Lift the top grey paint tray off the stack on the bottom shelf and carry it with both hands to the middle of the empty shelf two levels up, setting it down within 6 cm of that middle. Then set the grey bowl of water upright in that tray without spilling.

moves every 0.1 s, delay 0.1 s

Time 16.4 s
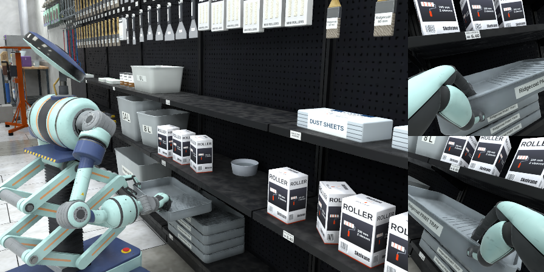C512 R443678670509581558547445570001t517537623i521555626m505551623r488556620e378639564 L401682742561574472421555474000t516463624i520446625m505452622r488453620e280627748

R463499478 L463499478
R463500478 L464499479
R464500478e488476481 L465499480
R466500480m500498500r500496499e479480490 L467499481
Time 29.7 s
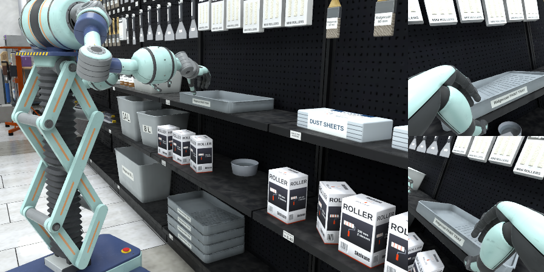C512 R487535635506582557548447570034t515522624i521571625m504571625r488572622e409508539 L445539707559575470419553473034t515478624i521429626m504429625r488428621e321540734

Re505505504 L494501495
hold
R500499498
hold
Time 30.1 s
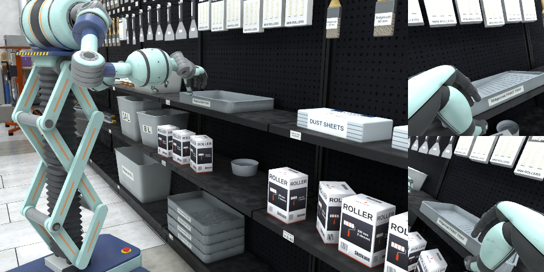C512 R484535634506582557548448571034t515522624i521571625m504571625r488572622e404512540 L443539705559575470419553473034t515478624i521429626m504429625r488428621e318541733

R499501498 L499500499
R499506499e514505501 L499506499e505503505
R499514499e514513501 L499514499e505512505
R499522499e514520501 L499523499e504519505
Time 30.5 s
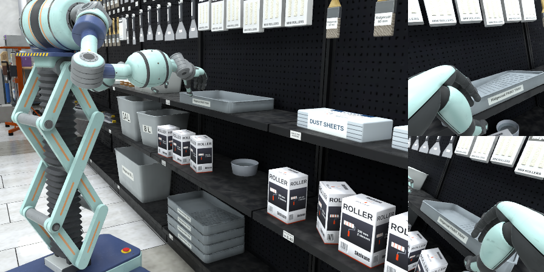C512 R484537634506582557547448571034t515522624i521571625m504571625r488572622e404513540 L443541705559575470419553473034t515478624i521429626m504429625r488428621e318542733

R500525499e513522502 L500525499e504520504
R500526498e513522503 L499525498e503519503
R499522498e513520502 L499522498e504518504
R498519499e513519501 L499519498e505517505
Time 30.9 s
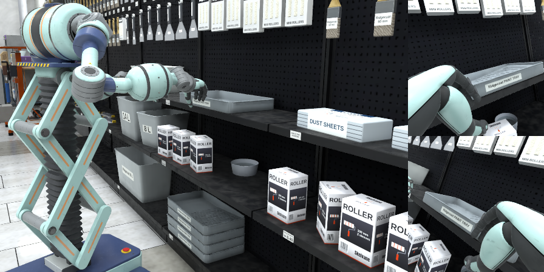C512 R484548633506582557548448571034t515522624i521571625m504571625r488572622e403523541 L443552705559575470419553473034t515478624i521429626m504429625r488428621e318552733

R499519499e513519501 L499519499e505517505
R499520499e513519502 L499519499e504517505
R499519499e513518501 L499518499e505517505
R499514499e514516500 L499514498e506516506
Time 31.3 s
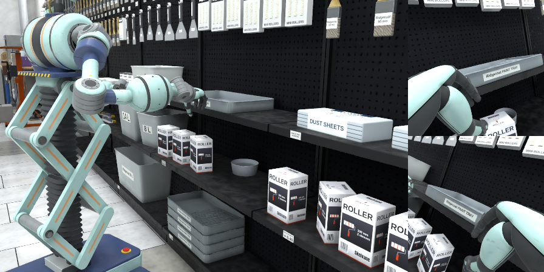C512 R484557634506582557548448571034t515522624i521571625m504571625r488572622e404532541 L443561705559575470419553473034t515478624i521429626m504429625r488428621e318561733

R500506498e514508500 L499506498e506509506
Re513501501
R499499499
hold
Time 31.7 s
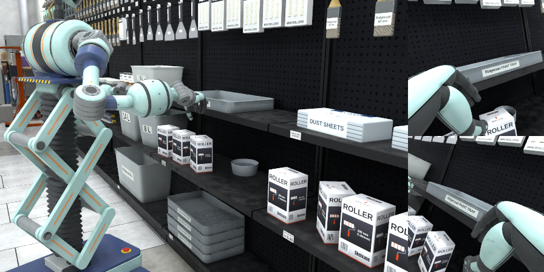C512 R484560633506582557548448571034t515522624i521571625m504571625r488572622e404537540 L443563705559575470419553473034t515478624i521429626m504429625r488428621e319566733

hold
R500506500500502499500
R500513502499504498500
R500524505498507497500 L499500499
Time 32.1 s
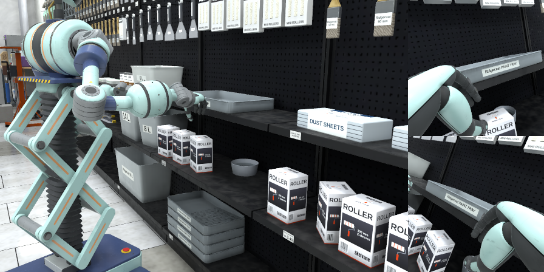C512 R485562634508582556548447570034t515522624i521571625m504571625r488572622e404538540 L443564705559575470419553473034t515478624i521429626m504429625r488428621e318566733

R500535508498510496500
R501544510498512494500
R502548510497513493500e499524516
R502549509497514492500e485544532
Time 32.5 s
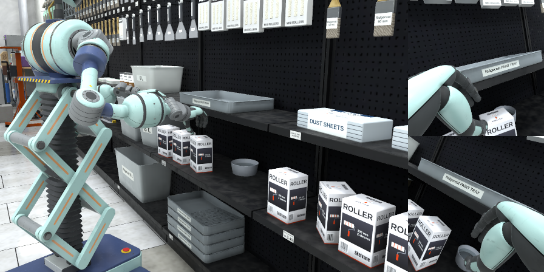C512 R486578638522583551555446564034t515522624i521571625m504571625r488572622e401541542 L443564705559575470419553473034t515478624i521429626m504429625r488428621e318566733

R503551510497514492500e473559549
R505548513497513493500e472559560
R508543516497512494500e480551562
R514533518497508496500e495539556
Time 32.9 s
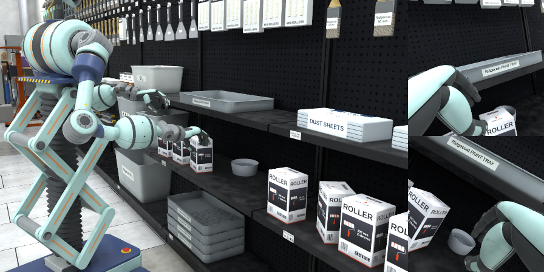C512 R488599644539582542561443555034t515522624i521571625m504571625r488572622e390559557 L443564705559575470419553473034t515478624i521429626m504429625r488428621e318566733

R520524520498505498500e510530549
R526515521e522522542
R528511522e530517537
R529508522e533513534
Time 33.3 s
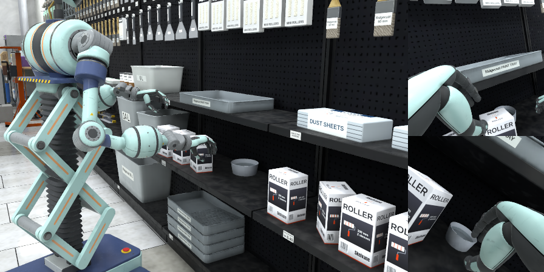C512 R498609654544582537563442552034t515522624i521571625m504571625r488572622e392571575 L443564705559575470419553473034t515478624i521429626m504429625r488428621e318566733

R530507523e535509533
R530507523e536506533
R530507523e537503532
R529508524e538500531
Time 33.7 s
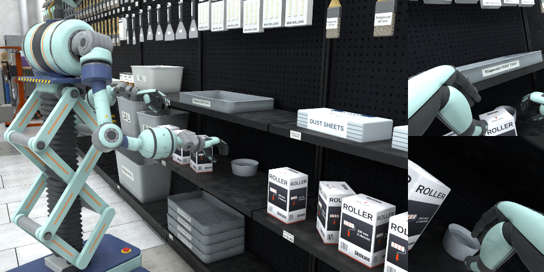C512 R511613664544582537563443553034t515522624i521571625m504571625r488572622e405574586 L443564705559575470419553473034t515478624i521429626m504429625r488428621e318566733

R529508524e539497530
R526507521e537495528
R523506518e535492524
R516503513e528492519
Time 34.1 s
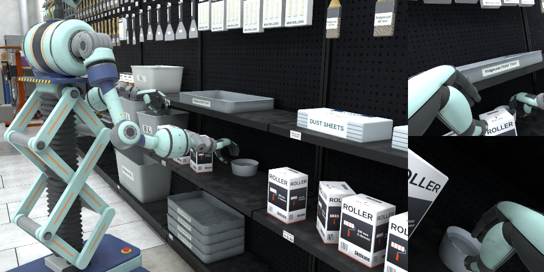C512 R523616674544582537563443553034t515522624i521571625m504571625r488572622e419573595 L443564705559575470419553473034t515478624i521429626m504429625r488428621e318566733

R510501508e521493515
R503500504e514496511
R500499501e509497508
Re507498507
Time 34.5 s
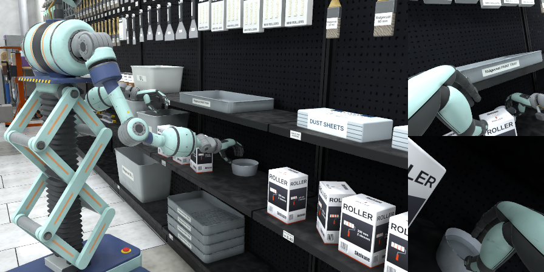C512 R527617678544582537563443553034t515522624i521571625m504571625r488572622e426571599 L443564705559575470419553473034t515478624i521429626m504429625r488428621e318566733

hold
hold
R500501499
R501504499
R503508499
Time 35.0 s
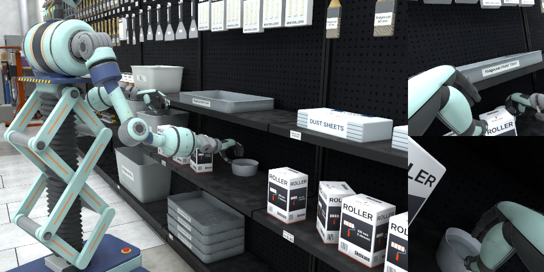C512 R528618678544582537563443553034t515522624i521571625m504571625r488572622e427571599 L443564705559575470419553473034t515478624i521429626m504429625r488428621e318566733

R503512499
R502513498
R501513499
R499513500501500501500
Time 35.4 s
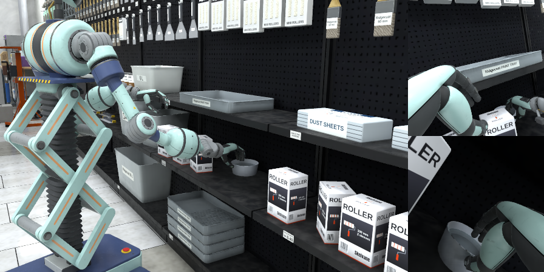C512 R530623677544582537563442553034t515522624i521571625m504571625r488572622e434566596 L443564705559575470419553473034t515478624i521429626m504429625r488428621e318566733

R498511500
R497511500
R497511500
R498508500
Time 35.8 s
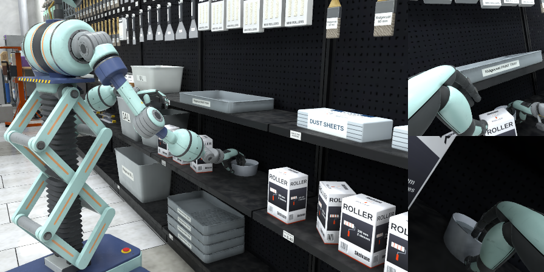C512 R530629677544582537563442552034t515522624i521571625m504571625r488572622e441562597 L443564705559575470419553473034t515478624i521429626m504429625r488428621e318566733

R498504500
hold
hold
R497501500t500496501
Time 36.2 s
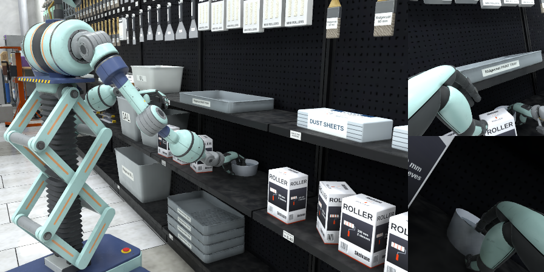C512 R531632677544581537563442552031t515525623i521571625m504571625r488572622e443560599 L443564705559575470419553473034t515478624i521429626m504429625r488428621e318566733

Rt500499501i500498500m500497500r500497500
Rt500501501i500496500m500495500r500495500
Rt499502501m500495500r500495500
Rt499502501i500496501m500495500r500495500
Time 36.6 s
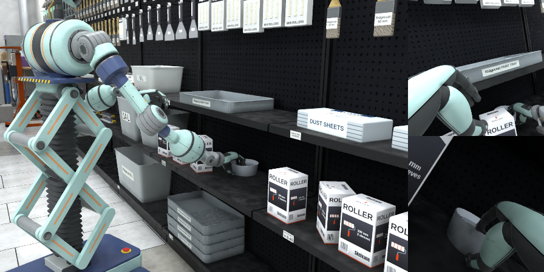C512 R531632677544582537563442552025t516528624i521568625m504568625r488568622e443560599 L443564705559575470419553473034t515478624i521429626m504429625r488428621e318566733

Rt499502501i500496501m500495500r500495500
Rt499503500i500495500m500495500r500495500
Rt500503500i500493499m500495500r500495500
Rt500504500i500493500m500495500r500495500
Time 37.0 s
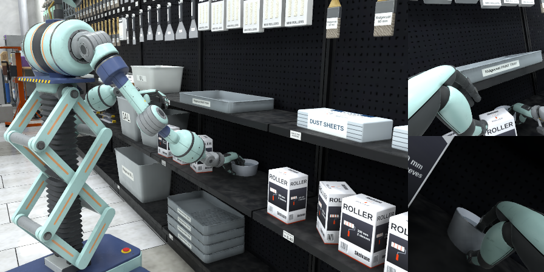C512 R531632677544582537563442552016t515532624i521563626m504562626r488562622e443560599 L443564705559575470419553473034t515478624i521429626m504429625r488428621e318566733

Rt500504500i500494500m500495500r500499500
Rt500499500i500494500m500494500
Rt500499500i500493500m500494500
Ri500494500m500494500
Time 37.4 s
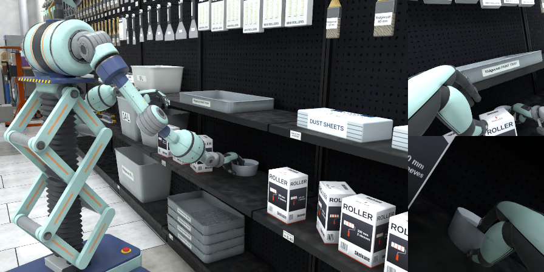C512 R531632677544582537563442552007t515533625i521556626m504555626r487561622e443560599 L443564705559575470419553473034t515478624i521429626m504429625r488428621e318566733

Ri500499499m500494500
Ri499498498m500494499
Rt501508498i499491497m500498498r500499500
Rt501513497i499490497m500498498r500498499
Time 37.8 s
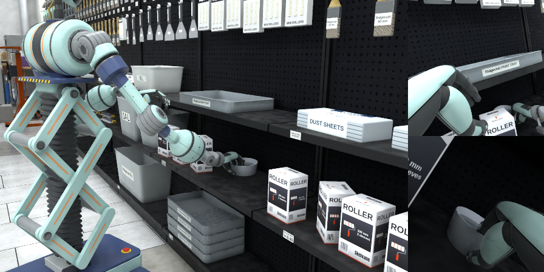C512 R531632677544582537563442552006t515530625i521553626m504549626r488561622e443560599 L443564705559575470419553473034t515478624i521429626m504429625r488428621e318566733

Rt501515496i500491497m500498498
hold
hold
R497497499
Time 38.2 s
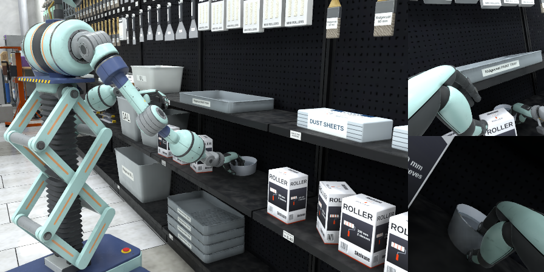C512 R531632677544582537563443552002t515532625i522549625m504550625r488559621e443560599 L443564705559575470419553473034t515478624i521429626m504429625r488428621e318566733

R497496500
R497493500t501512497
R497489500t501511497i499495498
R498486500t501512497
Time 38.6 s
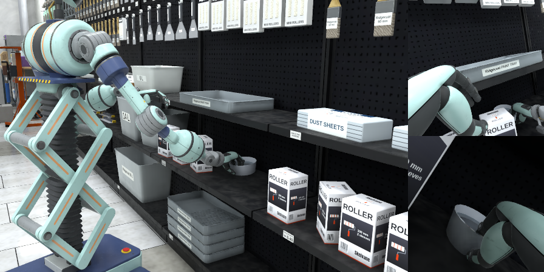C512 R530632677543582537563443553003t515531625i522548625m504550625r487560621e443561599 L443564705559575470419553473034t515478624i521429626m504429625r488428621e318566733

R498487499t501514497i499495498
R497489499t502515496i499495498m501496499
R497491499t502516496i499494498
Rm500496498
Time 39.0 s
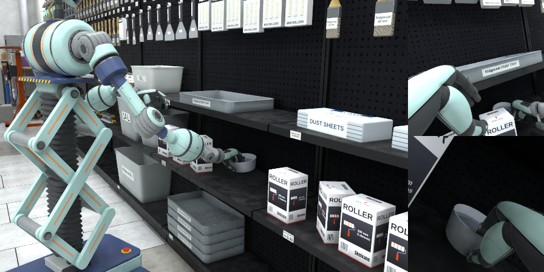C512 R530628677544582537563443553003t514531625i521547625m504550626r487560621e441562597 L443564705559575470419553473034t515478624i521429626m504429625r488428621e318566733

Rm500496498
R497496500
hold
hold
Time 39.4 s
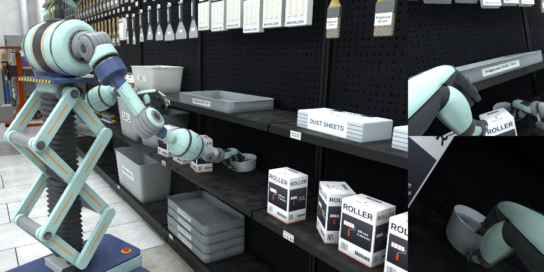C512 R531628677544582537563443552002t514532625i521548625m504550626r487560621e440562596 L443564705559575470419553473034t515478624i521429626m504429625r488428621e318566733

hold
R497496500
R497495500
hold
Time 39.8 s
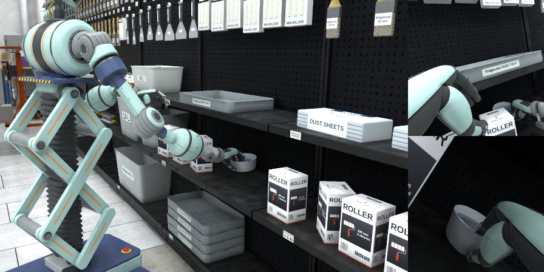C512 R531627677544582537563443552002t514532625i521548625m504550626r487560621e440562596 L443564705559575470419553473034t515478624i521429626m504429625r488428621e318566733

R496496500501500499500
hold
hold
R497496499
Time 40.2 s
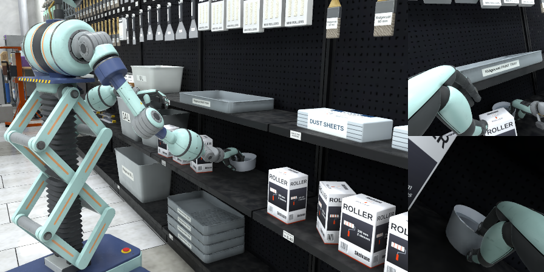C512 R530627677544582537563442552002t514532625i521548625m504550626r487560621e440562596 L443564705559575470419553473034t515478624i521429626m504429625r488428621e318566733

R496496498
R494495496500499499500
R490494493500498500500
R486493487500497500500
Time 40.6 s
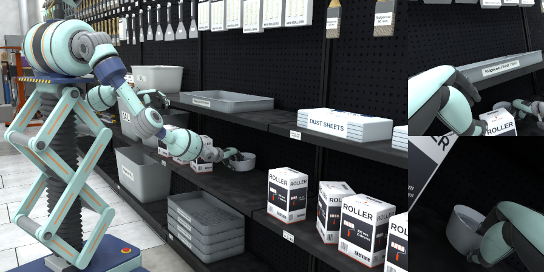C512 R529627676544582537562442553002t514532625i521548625m504550626r487560621e439562595 L443564705559575470419553473034t515478624i521429626m504429625r488428621e318566733

R482491483501496499500
R478490479501495499500
R475489476501494499500
R472488473501494500500
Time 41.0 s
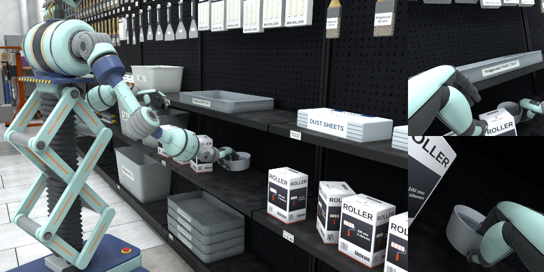C512 R522624669542582540558442557002t514532625i521548625m504550626r487560621e437560584 L443564705559575470419553473034t515478624i521429626m504429625r488428621e318566733

R471487473501493500500
R471488473501493499500
R472488472501493499500
R471489473501493500500
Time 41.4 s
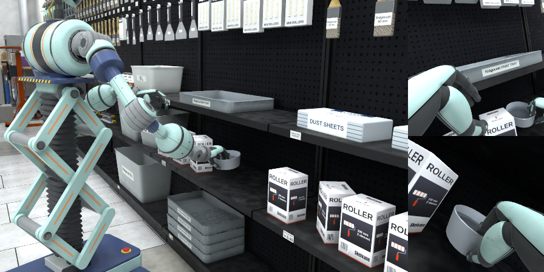C512 R510620657538581544552441562002t514532625i521548625m504550626r487560621e437550567 L443564705559575470419553473034t515478624i521429626m504429625r488428621e318566733

R472488473501493500500e511469481
R473487473501493500500
R475484473501493500500
R477482475501492499500
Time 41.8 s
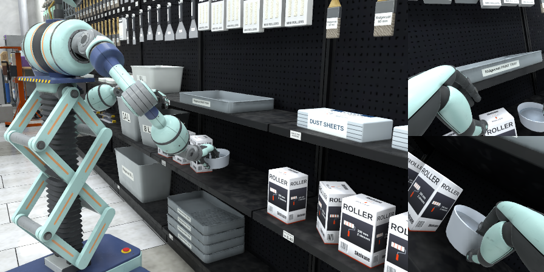C512 R499615646533581548546441567002t514532625i521548625m504550626r488560621e439536556 L443564705559575470419553473034t515478624i521429626m504429625r488428621e318566733

R480477477501492499500
R483472479501491500500
R486469480501491500500e531450510
R488468483501491500500e542443527
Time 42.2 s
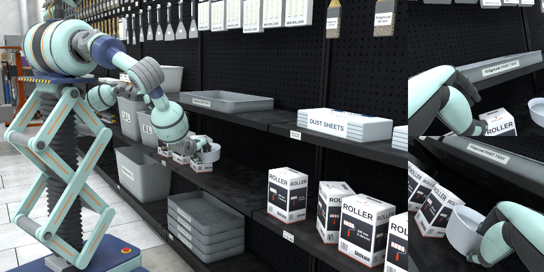C512 R491605636527581553536441572002t514532625i521548625m504550626r487560621e446517551 L443564705559575470419553473034t515478624i521429626m504429625r488428621e318566733

R490471487500492500500e542448539
R492471487500493500500
R492468485501492500500e519461531
R492463483501491500500e512462526
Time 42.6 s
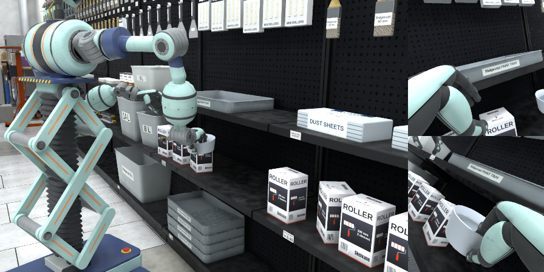C512 R487593631521581555528441576003t514532625i521548625m504550626r488560621e463492567 L443564706559575470419553473034t515478624i521429626m504429625r488428621e318566733

R492462483501491500500
R491463486501492500500
R492464489501493499500
R492464493500493499500
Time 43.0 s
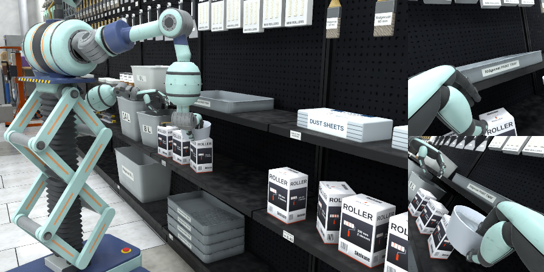C512 R484577625513581558518441579003t514531625i521548625m504550626r487560621e467476578 L443564705559575470419553473034t515478624i521429626m504429625r488428621e318566733

R490465498500495500500e500471524
R490465504501497500500
R490466510501498500500
R490466514
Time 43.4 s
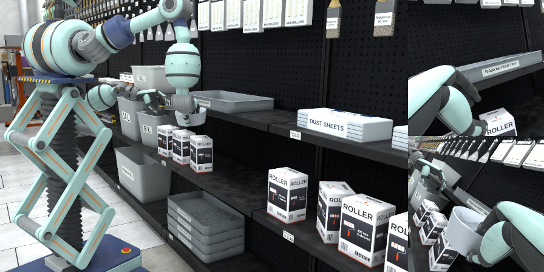C512 R480562626510581558513441580002t514531625i521548625m504550626r488560621e466462587 L443564705559575470419553473034t515478624i521429626m504429625r488428621e318566733

R490467516e491471523
R489467518e488471519
R489467520501501500500e481469505
R491468519e476470492
